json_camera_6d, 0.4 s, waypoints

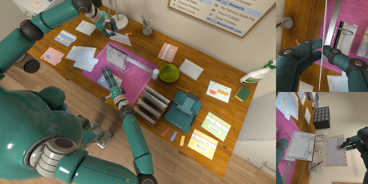R -167 -79 740, -49 -75 44, 1 -51 -86, 119, tips 0 -69 146, 12 67 147, -12 67 147. L -141 -345 778, 38 11 92, -33 94 2, 0, tips 0 8 145, 12 -5 146, -12 -5 146. Base. Camera 948, -1 -35 -94
{"right": {"position": [-0.167, -0.079, 0.740], "rotation": [-0.872, 0.415, -0.261, 0.012, -0.513, -0.858], "gripper": 0.119, "thumb": [0.000, -0.069, 0.146], "index": [0.012, 0.067, 0.147], "middle": [-0.012, 0.067, 0.147]}, "left": {"position": [-0.141, -0.345, 0.778], "rotation": [0.862, 0.313, -0.398, -0.332, 0.943, 0.023], "gripper": 0.000, "thumb": [0.000, 0.008, 0.145], "index": [0.012, -0.005, 0.146], "middle": [-0.012, -0.005, 0.146]}, "base": [0.000, 0.000, 0.000]}

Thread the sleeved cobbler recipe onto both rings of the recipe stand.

{"right": {"position": [-0.167, -0.079, 0.740], "rotation": [-0.872, 0.415, -0.261, 0.012, -0.513, -0.858], "gripper": 0.119, "thumb": [0.000, -0.069, 0.146], "index": [0.012, 0.068, 0.146], "middle": [-0.012, 0.068, 0.146]}, "left": {"position": [-0.141, -0.344, 0.776], "rotation": [0.869, 0.302, -0.391, -0.322, 0.947, 0.017], "gripper": 0.000, "thumb": [0.000, -0.006, 0.138], "index": [0.012, 0.006, 0.141], "middle": [-0.012, 0.006, 0.141]}, "base": [0.000, 0.000, 0.000]}
